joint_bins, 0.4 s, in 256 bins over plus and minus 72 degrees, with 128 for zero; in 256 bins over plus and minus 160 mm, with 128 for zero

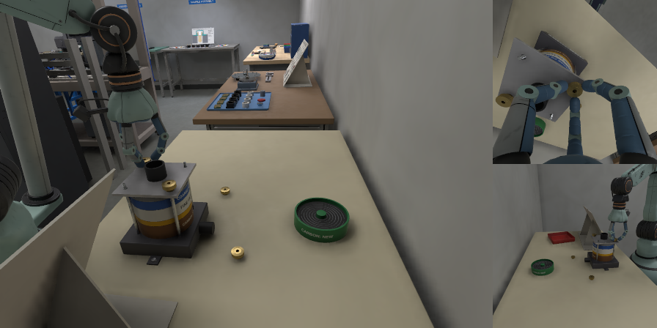R joints -24 -19 124 -5 65 -62, 252 105 171, -1 0 -100, 3 100 0, 26, tips 0 -21 145, 18 11 146, -18 11 146. Torso joints 168. Base. Camera 500 -430 431, -4 88 -47, 100 2 -5

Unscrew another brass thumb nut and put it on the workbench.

128 127 126 128 130 219 52 128 127 128 128 128 128 128 129 129 128 128 128 128
